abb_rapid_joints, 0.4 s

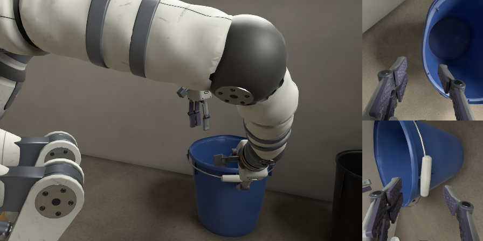R joints 126 35 58 79 -12 -16 -5, 590 -64 282, 27 72 -64, -22 -60 -77, 65. L joints 151 -15 -31 66 49 -47 -18, 625 238 323, 6 -2 -100, 20 -98 3, 50. Torso joints 49. Camera 199 -609 625, 36 88 -29, 92 -38 -1
T_ROB_R: MoveAbsJ [125.5,34.5,58.3,78.9,-11.7,-16.2,-5.3], vmax, fine, tool0;
T_ROB_R: g_MoveTo 65.3;
T_ROB_L: MoveAbsJ [151.0,-14.5,-30.5,66.1,48.8,-47.3,-17.6], vmax, fine, tool0;
T_ROB_L: g_MoveTo 49.5;
Set_torso [49.4];

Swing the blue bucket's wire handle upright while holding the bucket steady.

T_ROB_R: MoveAbsJ [110.0,36.9,76.2,74.9,-9.4,-17.2,-16.7], vmax, fine, tool0;
T_ROB_L: MoveAbsJ [149.2,-13.8,-29.9,65.3,50.8,-43.8,-16.1], vmax, fine, tool0;
